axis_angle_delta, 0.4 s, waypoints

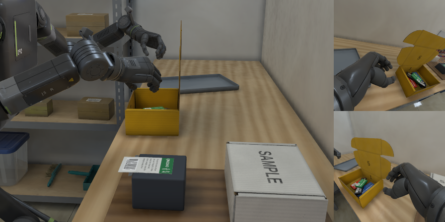R 485 -242 1020, 5 69 -72, 90 27 33, 25, tips 15 27 125, 21 67 125, 4 67 125, -13 67 121, -27 69 109. L 480 285 1007, 6 -84 -55, -100 -2 -8, 25, tips 15 -27 125, 21 -67 125, 4 -67 125, -12 -68 122, -27 -69 109. Base. Camera 590 -1313 1302, -3 95 -32, 100 3 1

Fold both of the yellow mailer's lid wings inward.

right position: 5.8 -0.6 -0.4; rotation: 0.76 0.32 -0.56 39.0; gripper: 2.5; thumb: 0.0 0.0 -0.1; index: 0.0 0.0 0.0; middle: 0.0 0.0 0.0; ring: 0.0 0.1 0.0; little: 0.0 0.0 0.0
left position: 7.1 -3.1 0.9; rotation: -0.79 0.01 0.62 24.6; gripper: 2.5; thumb: 0.0 0.0 0.0; index: 0.0 0.0 0.0; middle: 0.0 0.0 0.0; ring: 0.0 0.0 0.0; little: 0.0 0.0 0.0
base: 0.0 0.0 0.0
